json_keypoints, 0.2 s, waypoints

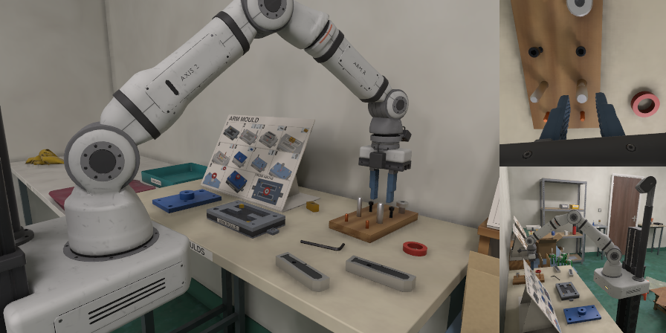R 619 -278 91, -1 -1 -100, -8 -100 1, 30. Camera -190 -587 344, 71 67 -21, 68 -73 -2
{"arm": {"points": [620.0, -277.3, 211.3, 621.3, -253.2, 91.1, 617.2, -303.1, 91.4]}}

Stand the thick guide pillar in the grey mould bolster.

{"arm": {"points": [619.2, -276.6, 193.0, 620.6, -253.5, 72.8, 616.8, -301.3, 73.2]}}
